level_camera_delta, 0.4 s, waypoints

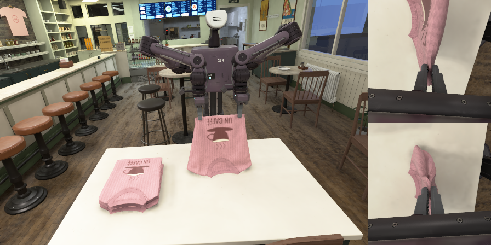R 54 441 1014, 0 100 0, -2 0 100, 5. L 261 441 1017, 0 100 0, -1 0 100, 7. Base. Camera 752, -3 42 91, 100 7 0

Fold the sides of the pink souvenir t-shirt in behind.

R500504514500500500497 L501504514500500500501 B500500500
